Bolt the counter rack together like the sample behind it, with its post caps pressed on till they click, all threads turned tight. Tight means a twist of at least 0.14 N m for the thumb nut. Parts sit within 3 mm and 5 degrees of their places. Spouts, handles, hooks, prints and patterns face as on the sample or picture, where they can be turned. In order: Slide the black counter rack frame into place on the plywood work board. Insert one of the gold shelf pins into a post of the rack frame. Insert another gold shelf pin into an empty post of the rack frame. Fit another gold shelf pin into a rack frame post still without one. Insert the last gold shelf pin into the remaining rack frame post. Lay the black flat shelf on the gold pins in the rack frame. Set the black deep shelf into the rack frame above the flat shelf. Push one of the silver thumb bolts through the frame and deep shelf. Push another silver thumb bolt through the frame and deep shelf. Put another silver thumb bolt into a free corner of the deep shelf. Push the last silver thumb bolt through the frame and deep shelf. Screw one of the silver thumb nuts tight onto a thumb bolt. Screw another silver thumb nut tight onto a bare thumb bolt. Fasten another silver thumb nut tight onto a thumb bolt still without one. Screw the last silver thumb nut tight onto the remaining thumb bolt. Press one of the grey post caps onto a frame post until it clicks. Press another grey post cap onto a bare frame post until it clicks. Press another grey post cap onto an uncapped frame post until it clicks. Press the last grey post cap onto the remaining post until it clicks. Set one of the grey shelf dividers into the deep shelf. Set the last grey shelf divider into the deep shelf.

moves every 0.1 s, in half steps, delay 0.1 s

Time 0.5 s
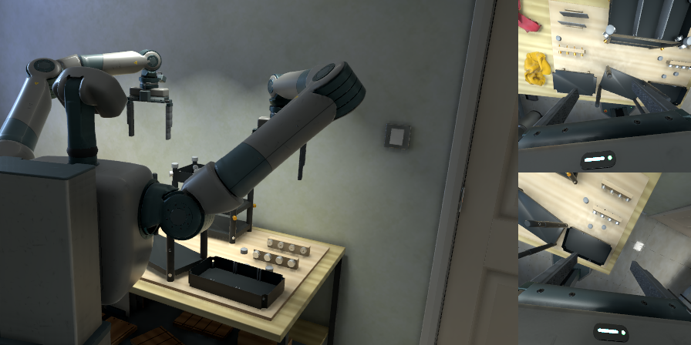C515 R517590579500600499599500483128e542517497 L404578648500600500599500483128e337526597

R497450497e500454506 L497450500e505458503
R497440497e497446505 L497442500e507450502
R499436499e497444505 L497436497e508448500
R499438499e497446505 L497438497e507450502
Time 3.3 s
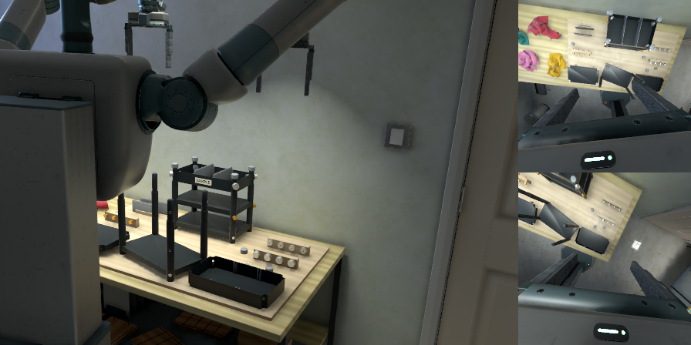C515 R517527579500600499599500483128e542455497 L404515648500600500599500483128e337464596

R496468498e500462508 L496470498e501466504
R496478498e500476508 L496480498e503480503
hold
hold
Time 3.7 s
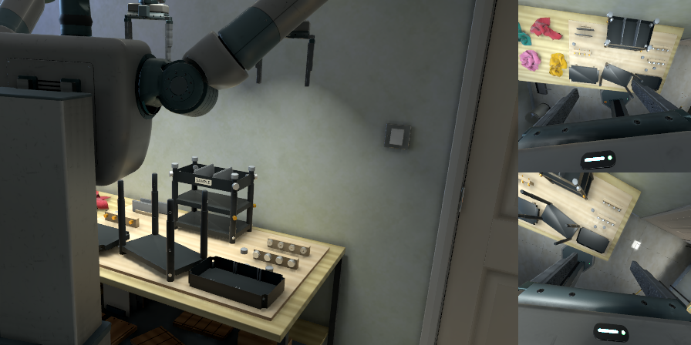C515 R517521579500600499599500483128e542448498 L404510648500600500599500483128e337457597

L497496497
hold
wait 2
B500500498
B499501490
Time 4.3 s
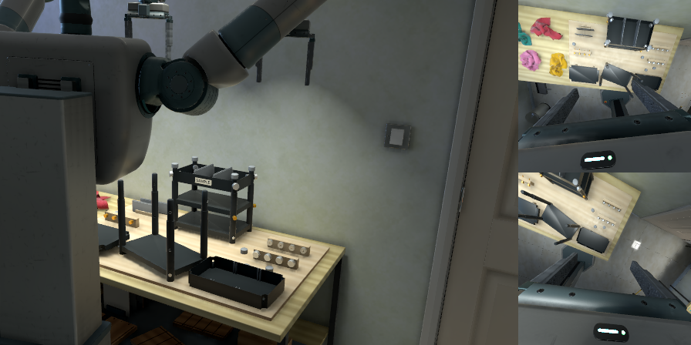C515 R517521579500600499599500483128e543448497 L404509648500600500599500483128e337457597

B497502477
B495503462
B493505450
B492506440
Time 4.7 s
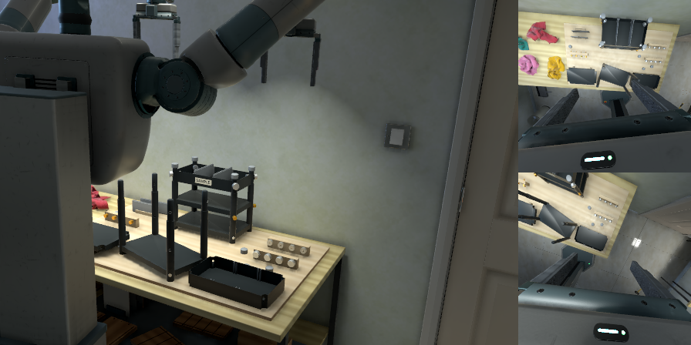C515 R522521571500600499597500477128e542447487 L413510647500600500597500476128e343457600

B491506433
B490506429
B490507428
B491507430
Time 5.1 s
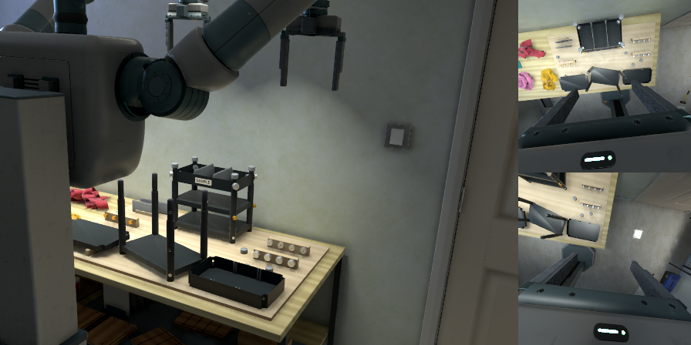C515 R534521541500600499591500458128e537448456 L442509637500600500591500458128e364457605

B492506436
B493505446
B494504457
B496503469
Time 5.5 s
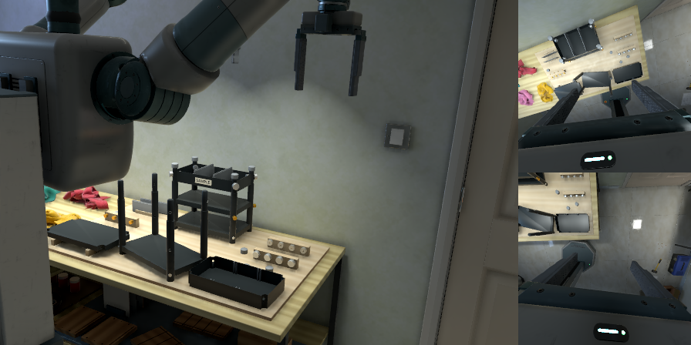C515 R539521512500600500581500441128e526447428 L468509624500600500581500441128e385457607

B498501484
hold
hold
hold
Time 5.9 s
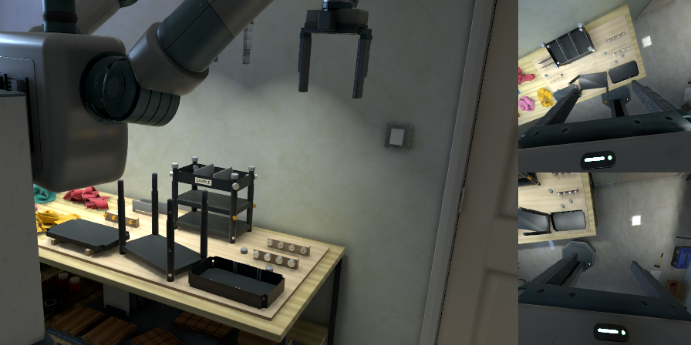C515 R540521503500600500577500437128e522447419 L475509618500600500577500436128e392457607

hold
hold
hold
hold
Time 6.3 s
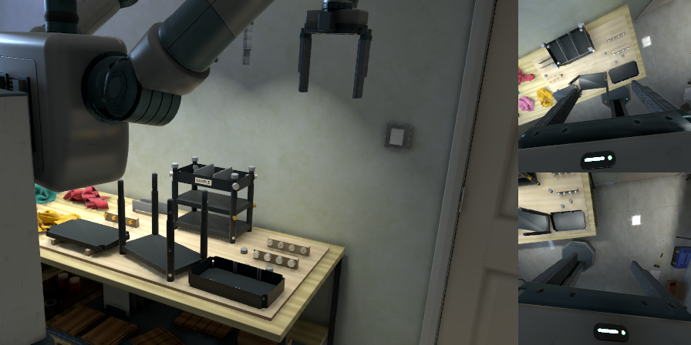C515 R540521503500600499578500437128e522448419 L475509619500600500577500437128e392457607

hold
hold
hold
R497498497
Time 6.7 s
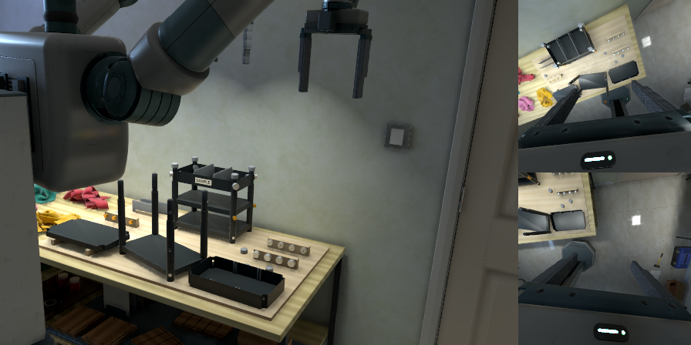C515 R540521503500600499578500437128e522447419 L475509619500600500577500437128e392457607

R500498492
R502500485501498499500
R507502478503496500500e502510485
R510506472503496500500e501514477
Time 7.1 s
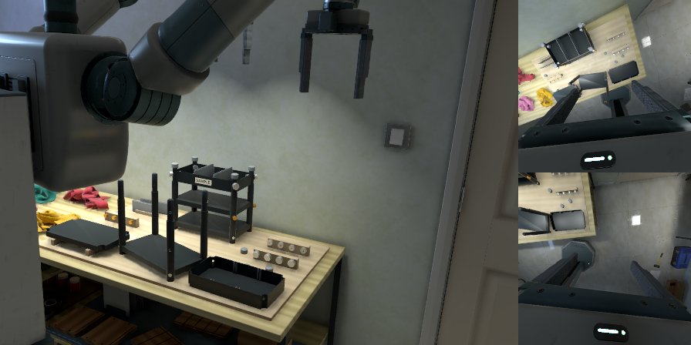C515 R541521502500600500578500437128e522448418 L475509619500600500577500437128e392457607

R515508465504494502500e502518472
R516512458504494502500e503524465
R520516453504490502500e502528458
R520520447504490502500e504534453
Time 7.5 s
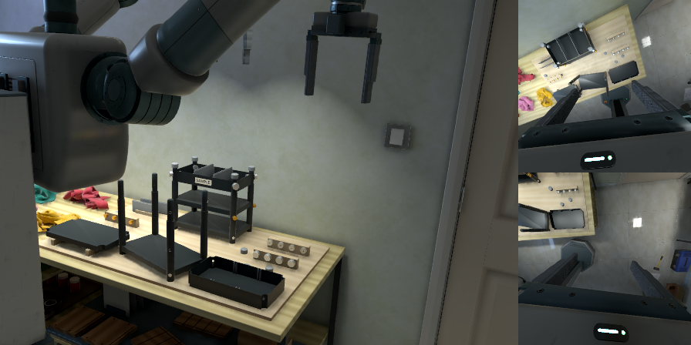C515 R544523496499600502580502440128e522452412 L475509619500600500577500437128e392457607

R520526444507488502500e504542448
R519532443507486502500e504548445
R516540443508482503500e507558445
R513548445507478505500e509562447
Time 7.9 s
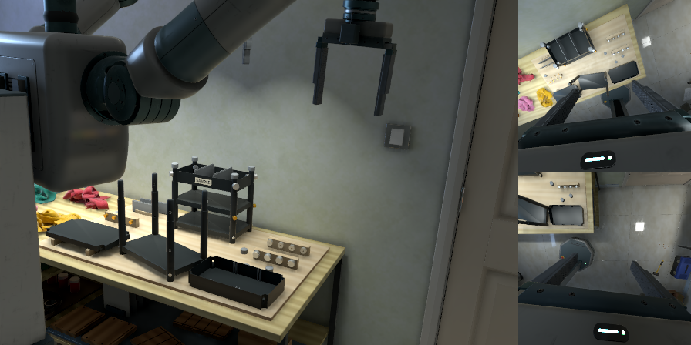C515 R548527487497600506584506446128e523459401 L475509619500600500577500437128e392457607

R510556448508476506500e510570448
R505562455510474505500e511578450
R501568462511470506500e513586451
R495574470512466505500e516592461
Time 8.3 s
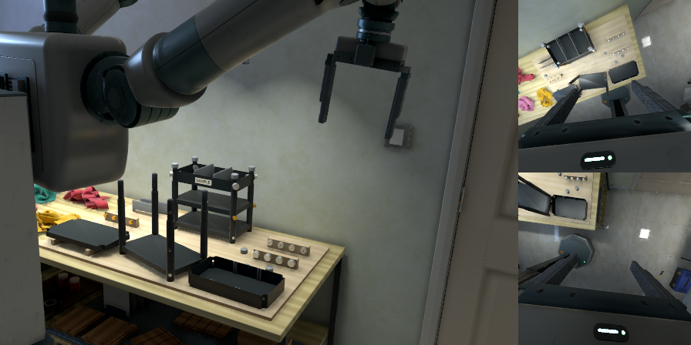C515 R551537478492599511590512459128e524472391 L475509619500600500577500437128e392457607

R488582481512462505500
R481586493512458505500
R476588506514454506500e529606487
R471588521515450505500e535614500
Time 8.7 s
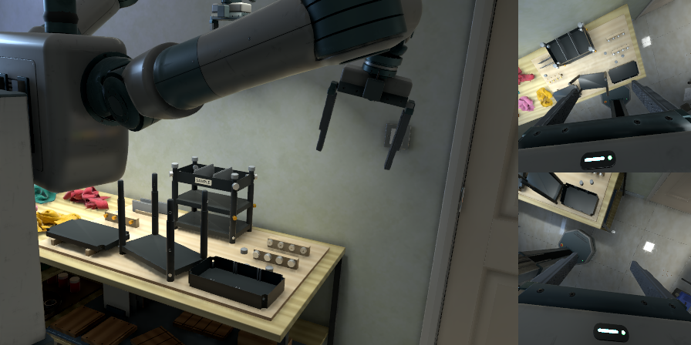C515 R550552474485597517597518481128e527489384 L475509619500600500577500437128e392457607

R464586535517446504500e540616515
R458584546517442501500e541618522
R452580557518438500500
R445572568519434497500
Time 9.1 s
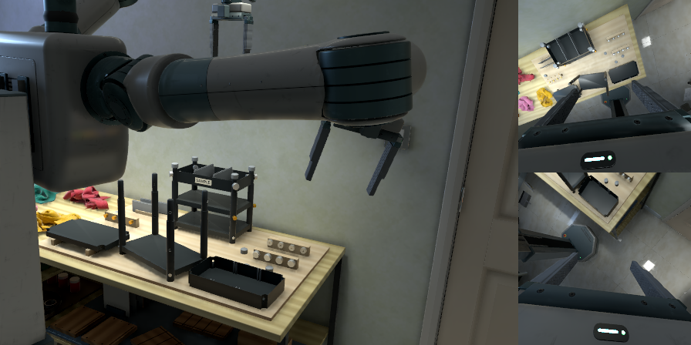C515 R545568479476595520597522515128e533508385 L475509619500600500577500437128e392457607

R442566576520432495500e548602562
R440558583519430494500e548588575
R437548586519428491500e548572586
R434540589518428490500e547562592
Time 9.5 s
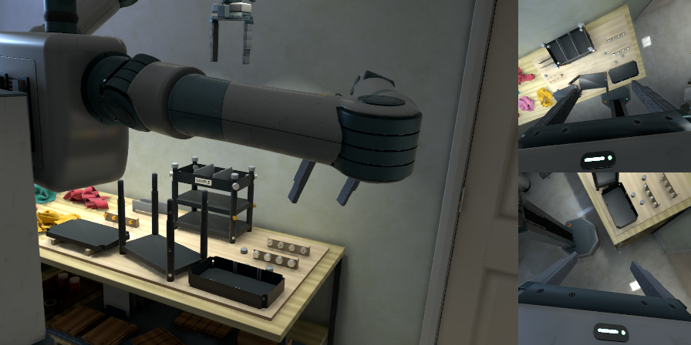C515 R535580491469593520582516555128e540526395 L475509619500600500577500437128e392457607

R433534587519426488500e544552600
R433528584518426487500e542538607
R435522580516426485500e539526610
R436516576515428484500e535518611
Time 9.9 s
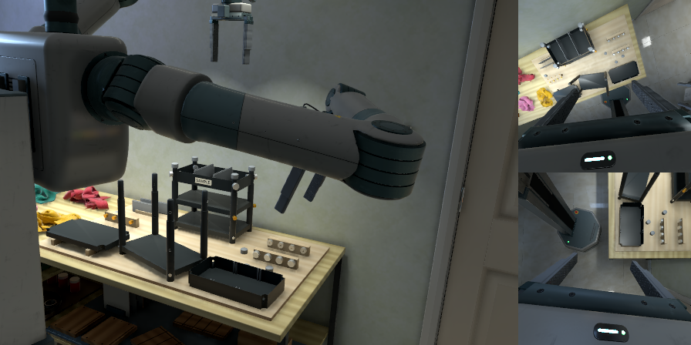C515 R524587506466593515549504587128e548535412 L475509619500600500577500437128e392457607

R440510570514428482500e532504608
R441508563512430481500e527498608
R449504557511432479500e523486606
R452502551510436481500e519480599
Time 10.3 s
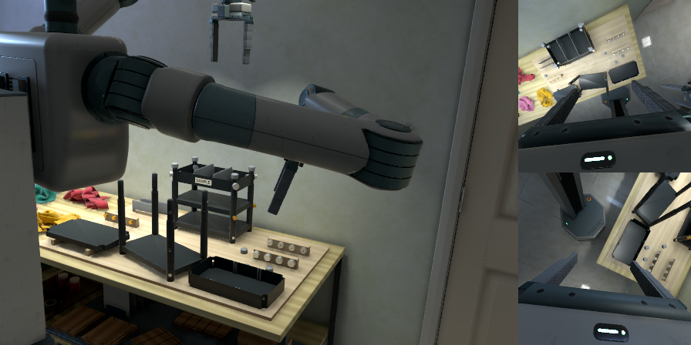C515 R513590519470595509507493600128e553537432 L475509619500600500577500437128e392457607

R458500546508438479500e515472597
R463498539505442479500e511472593
R468496534504446480500e507468585
R473496530504450480500e503466578
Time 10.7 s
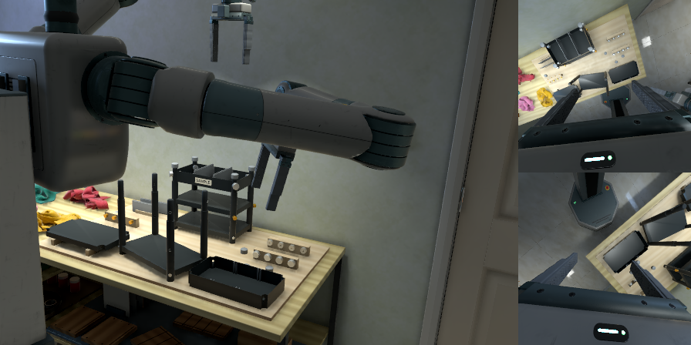C515 R506591528480598504467489594128e556532449 L475509619500600500577500437128e392457607

R477496526502454482500e500462572
R482496522501458483500e501462561
R485494516499464484500e498464555
R488494514501468486500e496472547
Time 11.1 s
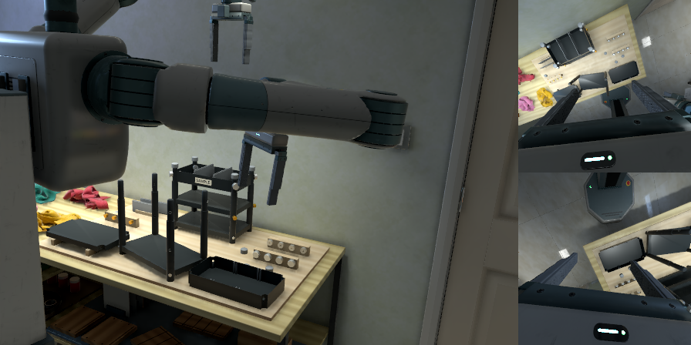C515 R502591532490600501440493580128e556526462 L475509619500600500577500437128e392457607

R491494511501474489500e495474539
R494496508499478490500e495480534
R495496507500484492500e497486524
R496496504500490494500e498490515
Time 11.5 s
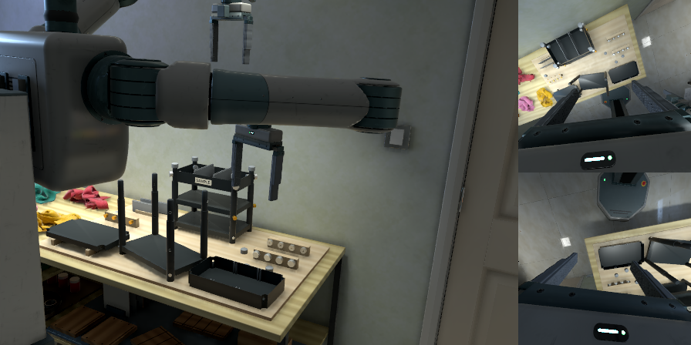C515 R501590535498600500426499567128e555520470 L475509619500600500577500437128e392457607

R496498501500494497500
hold
hold
hold
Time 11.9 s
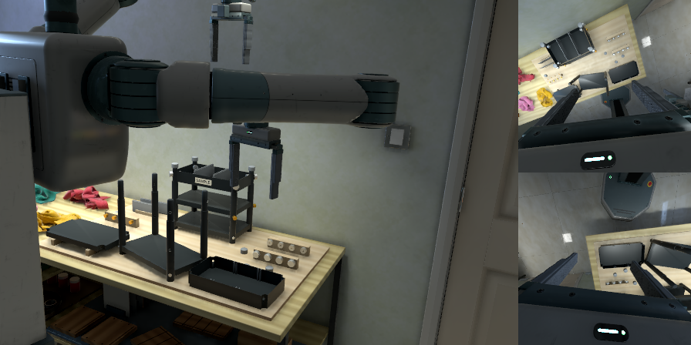C515 R500590535500600500423500564128e555519471 L475509619500600500577500436128e392457607

hold
hold
R496496498 L496498498
hold
R496496498
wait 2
R481502509 L484516503
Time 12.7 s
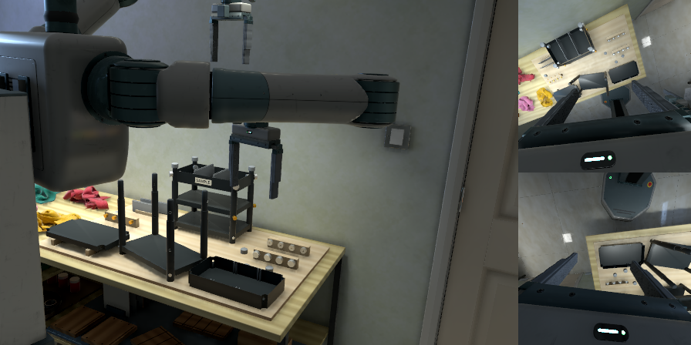C515 R500590535500600500423500564128e555519471 L475509619500600500577500437128e392457607

R462506521 L470538511
R433510542 L445570523
R408512559 L423594534
R388512573 L407612540e413546556
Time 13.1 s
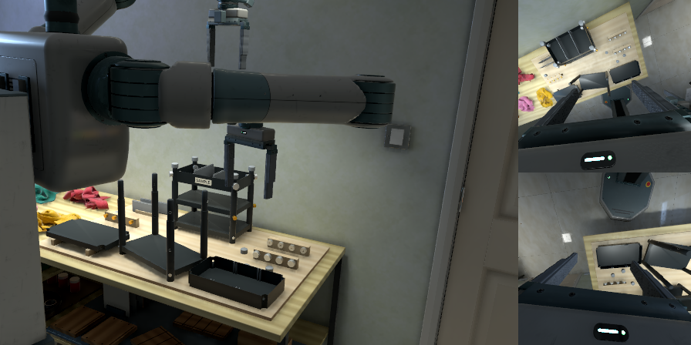C515 R495591538500600500423500564128e553520478 L472515620500600500577500437128e387459611

R380510579 L403618542e411550553
R377510578 L403620539e412554549
R377510576500500500460 L403620536500502500500e414560548
R378512574501500501460 L406620536e414564542
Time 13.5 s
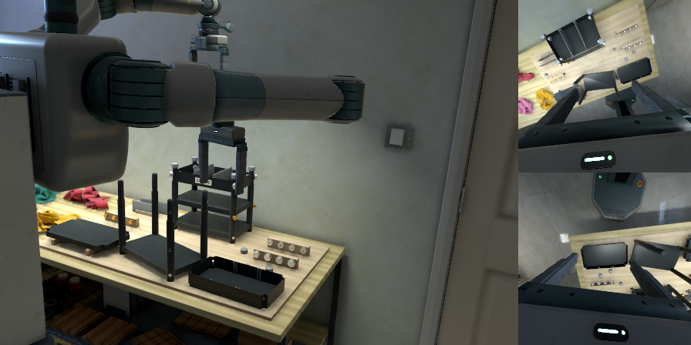C515 R475593552501600499423501564128e543522503 L455536627500600500577500437128e370467620

R380514576501500501460 L406620536500502500460e417568537
R380520576501500501460 L407620538500500500460e420570531
R386528573503500500476 L406620536500500500460e422570527
R400538563 L407620538500500500460e427570523
